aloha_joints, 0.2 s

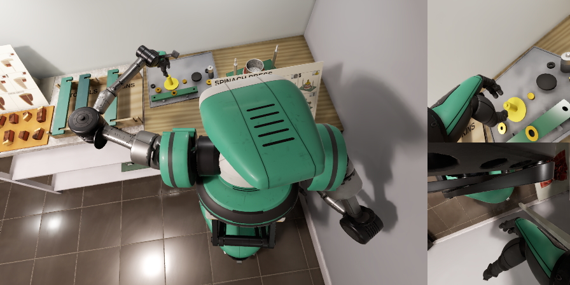R joints -41 34 -21 141 0 -110 1, 37 -255 725, -67 -58 -46, 40 23 -89, 96, tips 15 -12 123, 21 106 124, 4 106 125, -13 107 122, -28 104 102. L joints 130 77 -123 108 73 -58 43, 539 361 977, 0 -1 -100, -99 -11 1, 36, tips 15 -21 124, 24 -72 125, 6 -73 125, -10 -40 66, -22 -39 60. Torso joints 235. Base. Camera -177 43 1778, 39 9 -91, 4 -100 -8
[2.275, 1.342, -2.147, 1.890, 1.267, -1.006, 0.757, 0.37, 0.015, -0.021, 0.124, 0.024, -0.072, 0.125, 0.006, -0.073, 0.125, -0.010, -0.040, 0.066, -0.022, -0.039, 0.060, -0.718, 0.601, -0.359, 2.469, 0.008, -1.925, 0.009, 1.00, 0.015, -0.012, 0.123, 0.021, 0.106, 0.124, 0.004, 0.106, 0.125, -0.013, 0.107, 0.122, -0.028, 0.104, 0.102, 0.235, 0.000, 0.000, 0.000]

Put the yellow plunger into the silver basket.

[2.249, 1.343, -2.155, 1.889, 1.237, -0.985, 0.773, 0.37, 0.015, -0.021, 0.124, 0.024, -0.072, 0.125, 0.006, -0.072, 0.125, -0.010, -0.040, 0.066, -0.021, -0.039, 0.060, -0.718, 0.601, -0.359, 2.469, 0.008, -1.924, 0.009, 1.00, 0.015, -0.012, 0.123, 0.021, 0.106, 0.124, 0.004, 0.106, 0.125, -0.013, 0.107, 0.122, -0.028, 0.104, 0.102, 0.235, 0.000, 0.000, 0.000]
